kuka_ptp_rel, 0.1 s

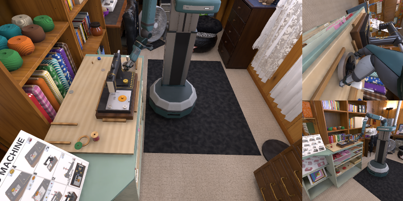R joints 46 65 106 -39 -48, 443 -420 905, -10 -54 -84, 99 -17 0, 92, tips 16 -5 125, 20 103 125, 5 102 125. Torso joints 837. Base. Camera 1379 -261 1606, -66 0 -75, -2 100 2

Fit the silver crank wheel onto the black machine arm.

PTP_REL {A1 0.03, A2 -0.71, A3 0.62, A4 -0.31, A5 1.34}
GRIP(77.2)
